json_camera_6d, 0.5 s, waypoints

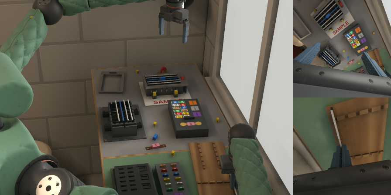R 300 301 1556, -1 84 54, -100 2 -5, 3. L 109 -256 1871, -1 84 54, 75 36 -55, 110. Base. Camera 1127, 1 -84 -54
{"right": {"position": [0.300, 0.301, 1.556], "rotation": [0.052, 0.537, -0.842, -0.999, 0.020, -0.048], "gripper": 0.003}, "left": {"position": [0.109, -0.256, 1.871], "rotation": [0.659, -0.396, 0.639, 0.752, 0.360, -0.552], "gripper": 0.110}, "base": [0.000, 0.000, 0.000]}

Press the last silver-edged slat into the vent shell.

{"right": {"position": [0.274, 0.220, 1.535], "rotation": [0.061, 0.538, -0.841, -0.998, 0.028, -0.055], "gripper": 0.000}, "left": {"position": [0.109, -0.256, 1.870], "rotation": [0.659, -0.397, 0.639, 0.752, 0.360, -0.552], "gripper": 0.110}, "base": [0.000, 0.000, 0.000]}
